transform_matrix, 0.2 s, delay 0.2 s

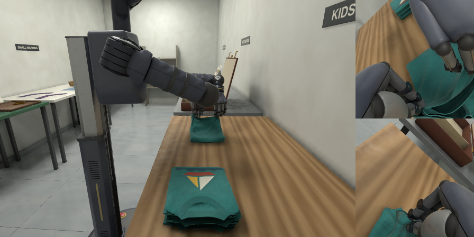R 398 235 103, 4 -3 -100, 19 98 -2, 0, tips 14 44 124, 23 52 126, 5 50 126, -13 47 122, -28 49 110. L 525 221 104, -1 -4 -100, 19 98 -4, 0, tips 12 -47 123, 21 -48 125, 4 -50 127, -12 -47 121, -28 -49 109. Base. Camera 181 -907 443, 9 95 -29, 99 -10 -2
right matrix: -0.980 0.192 0.045 0.398 0.190 0.981 -0.032 0.235 -0.050 -0.023 -0.998 0.103; gripper: 0.000; thumb: 0.014 0.044 0.124; index: 0.023 0.052 0.126; middle: 0.005 0.050 0.126; ring: -0.013 0.047 0.122; little: -0.028 0.049 0.110
left matrix: -0.981 0.194 -0.007 0.525 0.194 0.980 -0.039 0.221 -0.001 -0.040 -0.999 0.104; gripper: 0.000; thumb: 0.012 -0.047 0.123; index: 0.021 -0.048 0.125; middle: 0.004 -0.050 0.127; ring: -0.012 -0.047 0.121; little: -0.028 -0.049 0.109
base: 0.000 0.000 0.000

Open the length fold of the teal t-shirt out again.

right matrix: -0.980 0.191 0.048 0.391 0.190 0.982 -0.017 0.209 -0.051 -0.007 -0.999 0.136; thumb: 0.021 0.080 0.103; index: 0.018 0.028 0.114; middle: 0.005 0.039 0.120; little: -0.028 0.050 0.110
left matrix: -0.981 0.193 -0.005 0.519 0.194 0.981 -0.015 0.192 0.002 -0.016 -1.000 0.136; gripper: 0.001; thumb: 0.020 -0.079 0.104; index: 0.019 -0.028 0.115; middle: 0.005 -0.036 0.119
